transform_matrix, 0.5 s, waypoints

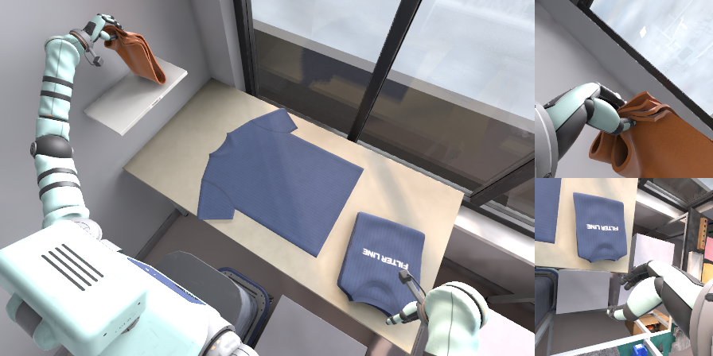R 273 -502 436, -50 34 -80, 55 -59 -59, 43, tips 13 12 104, 18 67 105, 3 67 105. L 617 614 595, 71 6 -70, -69 -6 -72, 6, tips 14 -29 104, 19 -48 105, 4 -48 106. Base. Camera 140 -255 1151, 38 25 -89, 50 -87 -3
right matrix: 0.671 0.548 -0.499 0.273 0.733 -0.592 0.335 -0.502 -0.111 -0.591 -0.799 0.436; gripper: 0.043; thumb: 0.013 0.012 0.104; index: 0.018 0.067 0.105; middle: 0.003 0.067 0.105
left matrix: 0.089 -0.694 0.714 0.617 -0.996 -0.063 0.063 0.614 0.001 -0.717 -0.697 0.595; gripper: 0.006; thumb: 0.014 -0.029 0.104; index: 0.019 -0.048 0.105; middle: 0.004 -0.048 0.106
base: 0.000 0.000 0.000

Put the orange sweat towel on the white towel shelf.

right matrix: 0.671 0.549 -0.498 0.272 0.733 -0.592 0.336 -0.502 -0.110 -0.590 -0.800 0.436; gripper: 0.042
left matrix: 0.034 -0.587 0.809 0.488 -0.999 -0.022 0.026 0.615 0.002 -0.809 -0.587 0.445; gripper: 0.000; thumb: 0.015 -0.050 0.096; index: 0.017 -0.033 0.099; middle: 0.004 -0.039 0.101
